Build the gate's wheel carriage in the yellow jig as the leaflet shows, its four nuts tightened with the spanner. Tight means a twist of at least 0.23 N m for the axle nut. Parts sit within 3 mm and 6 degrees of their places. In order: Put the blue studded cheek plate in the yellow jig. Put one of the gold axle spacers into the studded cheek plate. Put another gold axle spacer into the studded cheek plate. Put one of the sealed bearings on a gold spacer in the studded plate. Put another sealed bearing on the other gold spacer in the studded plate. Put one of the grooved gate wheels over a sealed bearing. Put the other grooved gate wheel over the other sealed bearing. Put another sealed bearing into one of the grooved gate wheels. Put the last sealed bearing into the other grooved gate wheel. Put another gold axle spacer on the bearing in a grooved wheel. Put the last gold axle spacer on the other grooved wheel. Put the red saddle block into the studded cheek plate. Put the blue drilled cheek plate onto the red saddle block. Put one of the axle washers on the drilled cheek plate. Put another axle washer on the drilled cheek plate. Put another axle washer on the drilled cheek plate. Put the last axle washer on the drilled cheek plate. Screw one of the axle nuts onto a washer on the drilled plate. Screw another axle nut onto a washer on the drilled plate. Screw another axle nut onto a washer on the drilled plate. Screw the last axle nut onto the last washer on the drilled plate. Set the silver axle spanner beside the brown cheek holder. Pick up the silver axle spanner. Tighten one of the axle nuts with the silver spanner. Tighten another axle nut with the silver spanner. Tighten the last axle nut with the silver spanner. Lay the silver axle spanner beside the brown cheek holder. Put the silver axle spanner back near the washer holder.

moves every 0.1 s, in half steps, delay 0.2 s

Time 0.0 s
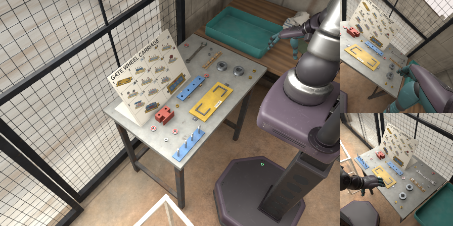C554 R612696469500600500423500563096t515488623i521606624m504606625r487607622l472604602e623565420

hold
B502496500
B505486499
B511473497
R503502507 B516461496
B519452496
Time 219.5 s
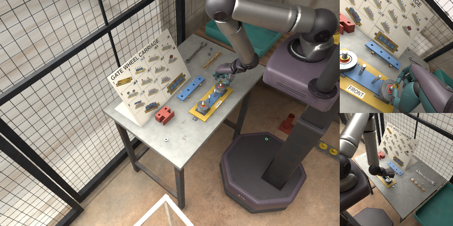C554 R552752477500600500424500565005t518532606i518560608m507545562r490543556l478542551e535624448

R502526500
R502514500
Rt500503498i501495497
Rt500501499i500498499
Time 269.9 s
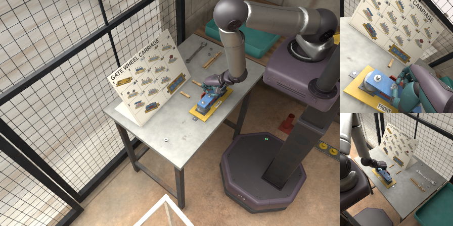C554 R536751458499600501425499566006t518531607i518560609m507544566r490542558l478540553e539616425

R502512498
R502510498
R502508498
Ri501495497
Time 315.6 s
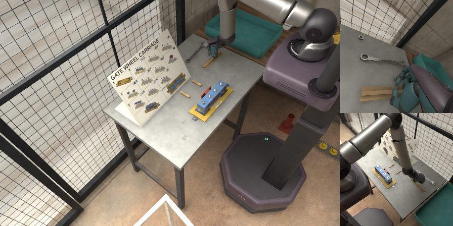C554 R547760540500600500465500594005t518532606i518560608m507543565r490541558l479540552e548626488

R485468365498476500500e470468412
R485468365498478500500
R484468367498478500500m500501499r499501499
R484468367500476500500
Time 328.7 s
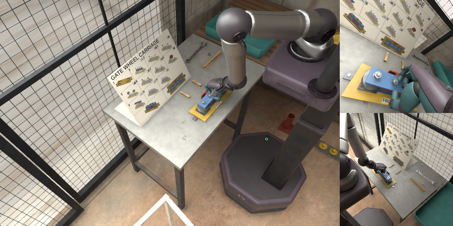C554 R540754457500600500442500582013t518527606i517568608m507543574r490540566l479539560e540619415

R502498500i500500499
Ri500501500
hold
R504494501t500499500i500502500
R503472505500502502500i500501500
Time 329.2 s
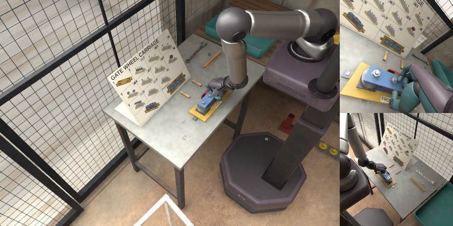C554 R541754457500600500442500582013t518527606i517567607m507543574r490540566l479539560e540619415

R504448513500506502500e521448497
R505452543500518500500e513452517
R507470576500530500500
R509494601500540500500
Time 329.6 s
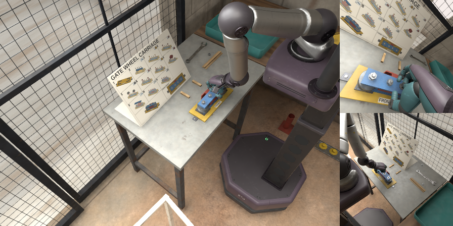C554 R541748459500600500444500583014t518526606i517568607m507543574r490540566l479539560e541615416

R507508611500544500500
R509514611500546500500
R509516611500544500500
R511516612502544500500
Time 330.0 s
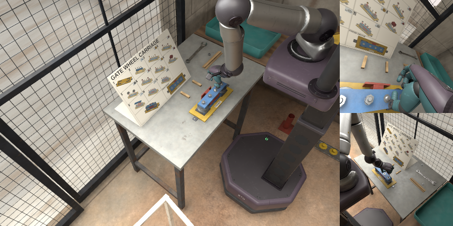C554 R542747475500600500465500594014t518526606i517568607m507543574r490540566l479539560e540612425

R509516611502544500500
R509514611500546500500
R509514611500546500500
R509516611500546500500
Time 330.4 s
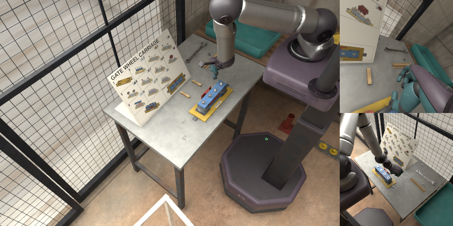C554 R543750495500600501491499600014t518526606i517568607m507543574r490540566l479539560e537617435

R510516609500544500500
R506514609502544502500e488646441
R506514609502544502500
R507514611502544500500
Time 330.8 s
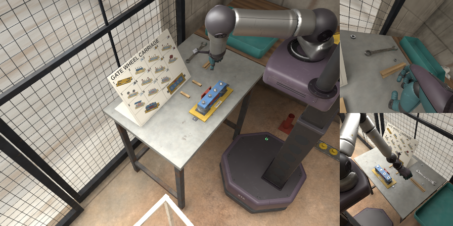C554 R544753512500600500515500599014t518526606i517568607m507543574r490540566l479539560e534629434

R509514611500544500500
R512514610500544500500
R512514608500544500500
R511514599500540498500
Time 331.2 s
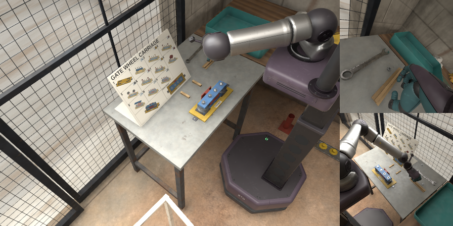C554 R545756533499600500544500590014t518526606i517568607m507543574r490540566l479539560e533653432

R510512585500534500500
R507508554500524500500
hold
R503500507
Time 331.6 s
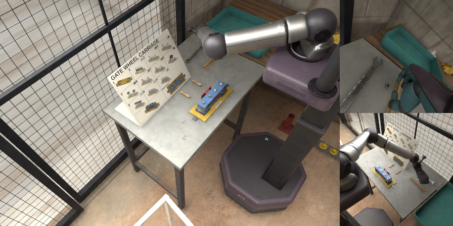C554 R546759550500600500563500578014t518526606i517568607m507543574r490540566l479539560e535665446

hold
hold
R502524500e506522501
R502546500e511538506
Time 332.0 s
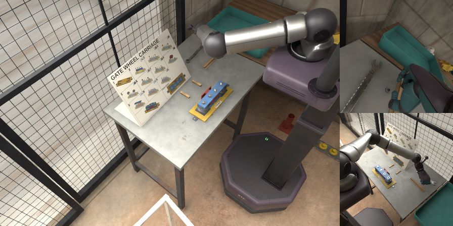C554 R546759551500600500566500575014t518526606i517568607m507543574r490540566l479539560e536667450

R502556500e515546509
R502548500
R504536501
R504526501t500505500i501495500
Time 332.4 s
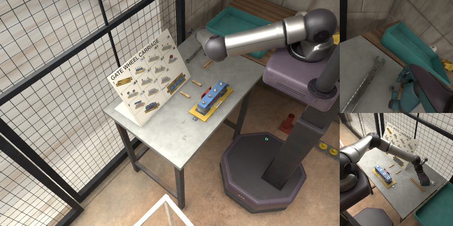C554 R546766552500600500566500575014t518526606i517568607m507543574r490540566l479539560e537671451

R502516500
Ri500495500
Ri500495500
Rt500501500i500495500
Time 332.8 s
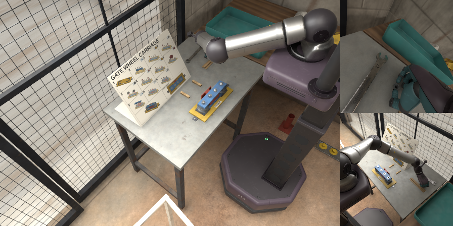C554 R546770552500600500566500575009t518530606i518564608m507543574r490540566l479539560e539675452

Rt500502500
Rt500500499i500499499
R502502498t500502498i500498498m500500498r500501498l500500498
Rt501504497i501496497m500500497r500500497l501500497
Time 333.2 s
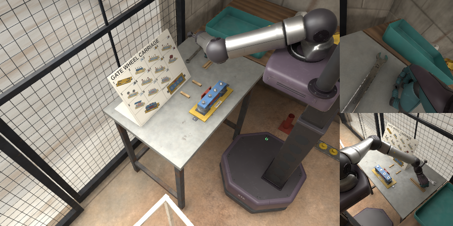C554 R546771552500600500566500575006t518531606i518560608m507543574r490540566l479539560e539675452

Ri501496498m500500497
R502498500t500505498i501494498m500500497r500500497l501501497
R502494500m500500497r500500497
R500486498500498500500m500500497l500500498
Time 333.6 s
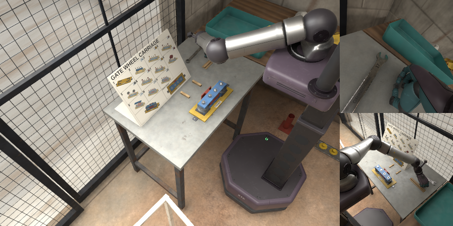C554 R546771551500600500566500575005t519532605i518561607m507543571r490540563l479539557e539675452

R496472485500488500500t500504498m500500497r500500497l500500498
R492460466500478500500
R482452438500460502500m500500497r500501497l500501498
R478450415500444502500e474408425
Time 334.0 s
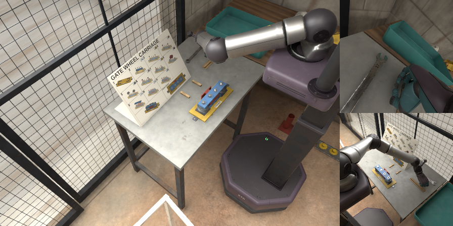C554 R545768550500600500563500578005t518533606i518561608m507544567r490540560l479540554e538674451

R475454396500434500500e476378437
R480460391500430500500m500501498r500501498l500501498e481338481
R486468390500434498500e498298560
R492468395501438496500e519300613
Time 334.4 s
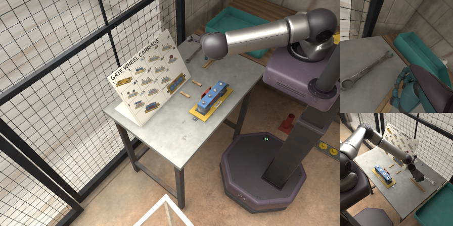C554 R541760536499600500535500594005t518533606i518561608m507544565r490541558l478541552e534658439

R490468395502438498500i501493497m500501499r500502499e534336611
R487466384500434502500
R490468370499430504500
R497472364497430504500
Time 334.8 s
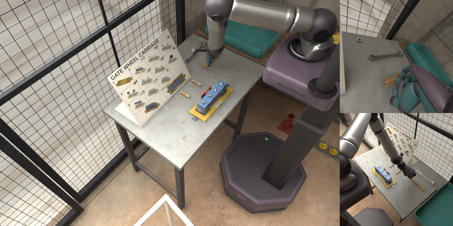C554 R540755518501600501498499600005t518533606i518560608m507545563r490542556l478541551e535626452

R507476363498432502500
R515478363498436502500
R521480366500438502500
R522482374500444500500
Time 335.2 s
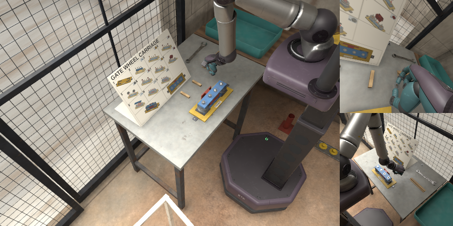C554 R539750494500600500458500591005t518533606i518560608m507545563r490543556l478541551e539614456

R521484388500450500500
R517486414498460500500
R514490440498472502500
R507494469
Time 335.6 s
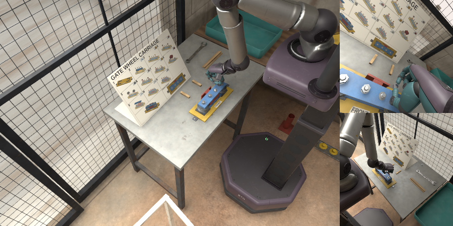C554 R543747473500600501431500572005t518533606i518560608m507545563r490543556l478541551e539613448

R506498487500494500500
R503500496500498500500
hold
hold
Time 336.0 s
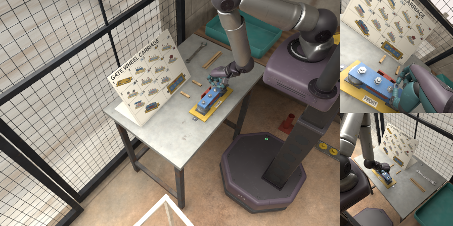C554 R544746467500600500424500565005t518533606i518560608m507545563r490543556l478541551e539613444

R502512502
R502522502
R502526500
R502522500
R502516500
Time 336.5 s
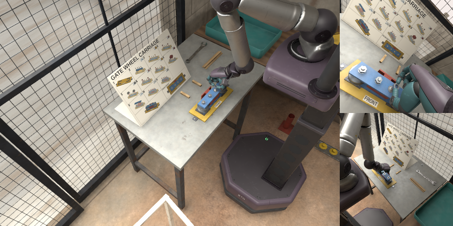C554 R544748467500600500424500565005t518533606i518560608m507545563r490543556l478541551e538615445

R502514500
hold
R502504500t499503498i501495497
Rt500501499i500498499
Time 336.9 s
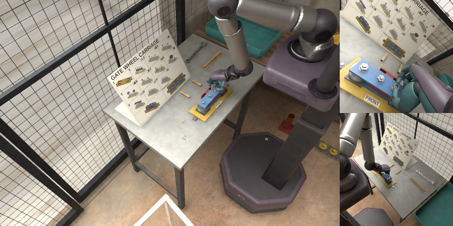C554 R544752467500600500424500565006t518532606i518560608m507545563r490543556l478541551e537619445

R498500500t500499500i500501500
R483504495t500496501i499503500e500498488
R469506489t500495501i499505500e500494478
R486504477t500496500e499500471
R515502474e496506475
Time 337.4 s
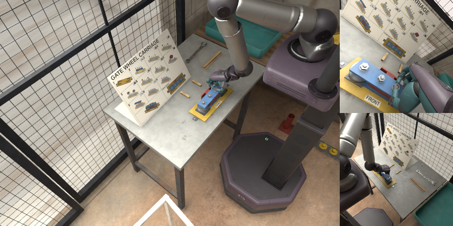C554 R543752467500600500424500565007t518532606i518561608m507545563r490543556l478541551e536619444

R545500498t500500499i500502500m500499503r500499502l500499501e495518503
R554500530m500499506r500496503l501498505e493520529
R526498551t499501500r500499505l500499504
R498500548m500500506r500500504l500499503
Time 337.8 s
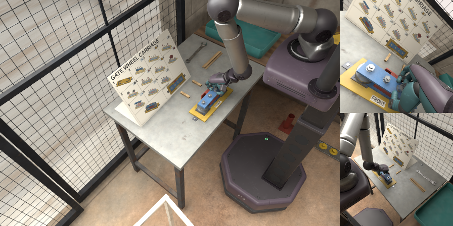C554 R543753463500600500424500565014t518527606i517566608m507545563r490543556l478541551e536620441

R462498510500504500500m500499504r500499503l500500502
R452498470500506500500m500499504r500498503
R476498449m500500503r500499503l501500502
R506498452t504501500
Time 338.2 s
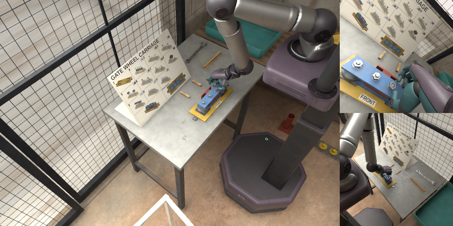C554 R544753471500600500425500566013t517528606i517567608m507544571r490541561l478539555e536620446

R540500491t503501499r500500502l500500502
R554500528t501500500r500500502l500500502
R528498551
R498500548
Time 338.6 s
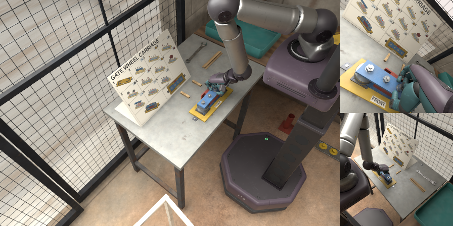C554 R543753463500600500426500567013t517527607i517567608m507544574r490540564l479539557e536620440

R464498510500504500500e506482491
R452498471500506500500e505478456
R476498449e502488443
R504498452e499502457
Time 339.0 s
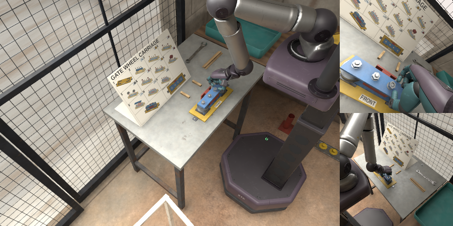C554 R544753471500600500426500568013t518527607i517567608m507544574r490540566l478539559e536620446

R540500491e495516493
R554500528
R530498550
R500500547
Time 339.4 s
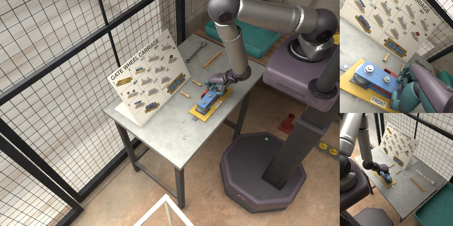C554 R543753463500600500428500569014t518527607i517567608m507544574r490540566l479539559e536620439

R464498510500504500500
R452498473500506500500
R474498451
R504498452
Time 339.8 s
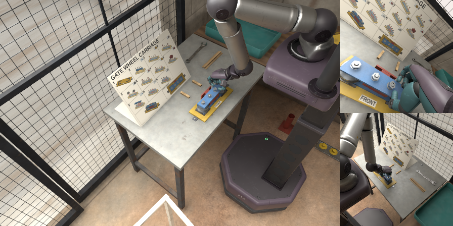C554 R544753470500600500428500569014t518527607i517567608m507544574r490540566l479539559e536620445

R539500488
R554500526
R530498550
R500500547e501500531
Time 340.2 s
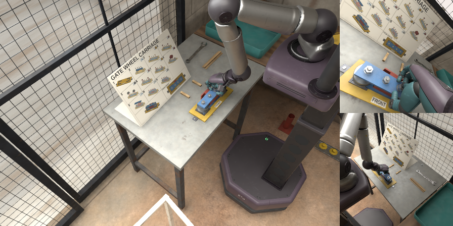C554 R542753463500600500429500571014t517527607i517567608m507544574r490540566l479539559e536620438

R465500512500502500500e503486492
R451500475500504500500e505480456
R474498451
R502498452
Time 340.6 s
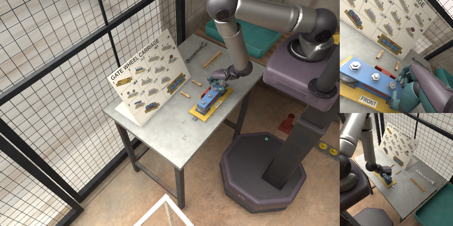C554 R544753470500600500430500571014t518527607i517567608m507544574r490540566l479539559e536620444

R539498488500502500500
R555498524
R532498548
R502500547500502500500
